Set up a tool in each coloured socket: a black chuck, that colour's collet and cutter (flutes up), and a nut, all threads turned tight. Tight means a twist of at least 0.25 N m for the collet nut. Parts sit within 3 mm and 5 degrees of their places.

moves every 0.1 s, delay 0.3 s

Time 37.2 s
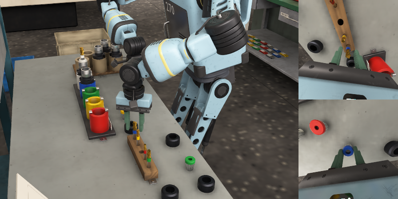C529 R486679581500600500470500595031e453593644 L487670498500600500402500522035e552577478

hold
hold
hold
R500492500
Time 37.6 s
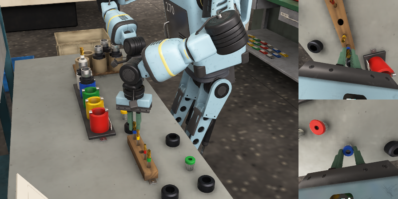C529 R486679581500600500470500595031e453593644 L487670498500600500402500522013e553577478

R499483500
R493469501
R486458502
R475455502
R466458503
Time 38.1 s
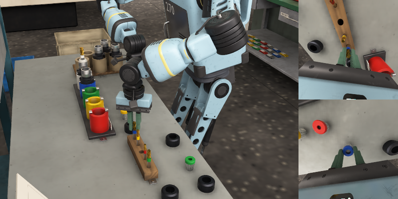C529 R486674581500600500470500595031e452588645 L487670498500600500402500522013e553577478

R459463504
R455468504
R452473504
R450475504
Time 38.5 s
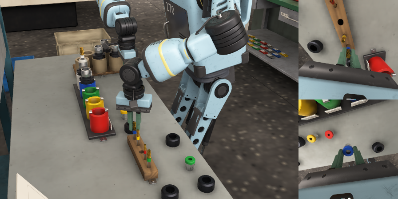C529 R474656582500600500470500595031e447577653 L487670498500600500402500522013e553577478

R451478503
R454481504
R460486503
R468492503
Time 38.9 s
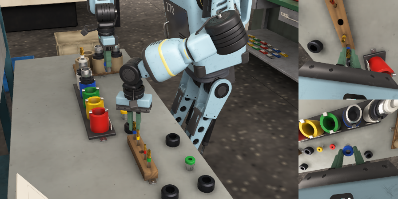C529 R452644583500600500470500595031e445572659 L487670498500600500402500522013e553577478

R479499502
R488504501
hold
hold
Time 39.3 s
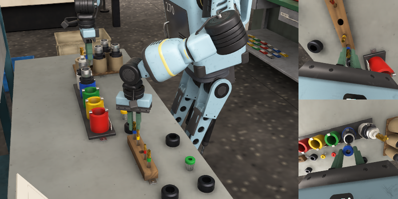C529 R436639585500600500470500595031e445571661 L487670498500600500402500522013e553577478

hold
R500500500
hold
hold
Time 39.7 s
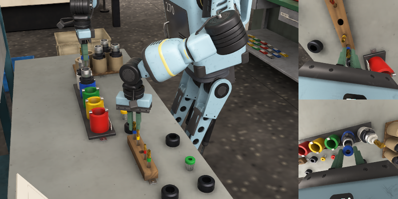C529 R435640585500600500470500595031e445572661 L487670498500600500402500522013e553577478

hold
R500506500
R499513500
R499519500
R499522500
R499520500
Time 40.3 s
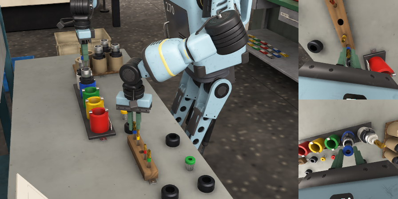C529 R434642585500600500470500595031e445573660 L487670498500600500402500522013e553577478

R500516500500500500523
R500508500
R500503500
hold
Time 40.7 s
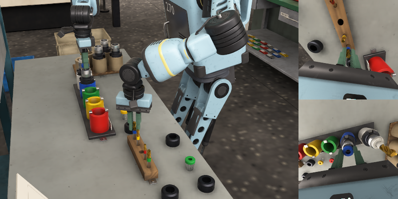C529 R434651585500600500470500595031e445578660 L487670498500600500402500522013e552577478

hold
hold
R500497500 L500494500
R500492500 L500486500
R500484501500501500500 L499474501
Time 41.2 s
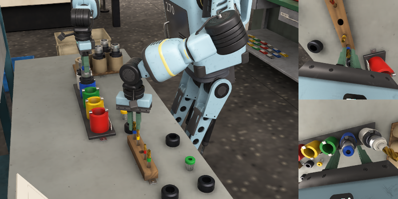C529 R434652585500600500470500595054e445578659 L487670498500600500402500522013e553577478

R501478503500502500509e499484503 L498467503500501500500
R501472506500502500500 L492468514500506500500
R501470510500502500500 L485474525500510500500e481488503
R502474518500503500500 L478479535500513500500
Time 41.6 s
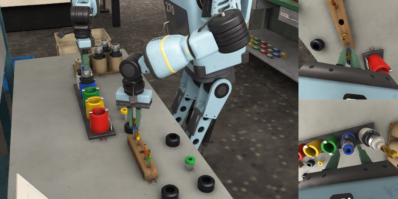C529 R434648585500600500471500596054e445574660 L487662498500600500402500522013e556575478

R501479524500503500500 L475481540500514500500
R502485530500503500500 L474483544500514500500
R503492534500503499500 L474484544500514500500
R503498536500504499500 L474485543500515500500e458490517
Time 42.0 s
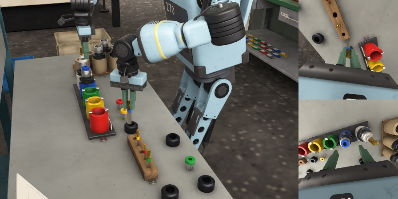C529 R435636591499600500475500597063e443567669 L480651510500600500407500537013e545570479

R502502536501504500500 L473486543500515500500e459489519
R502506536501503500500 L473486544500514500500e460491522
R503509536500503500500 L473486543500514500500e462493524
R503509536500503500500 L474485543500514501500e464493526
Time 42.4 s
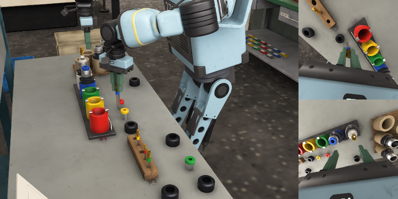C529 R436633605500600500480500598063e443565684 L468644529500600500417500556013e527566487

R503510536500504500500 L474486544500514501500e465494529
R502510535500504500500 L473485544500515500500e466495531
R502509535500503500500 L473485543500515500500e467495534
R503511536501503499500 L474488543501514500500e469497535
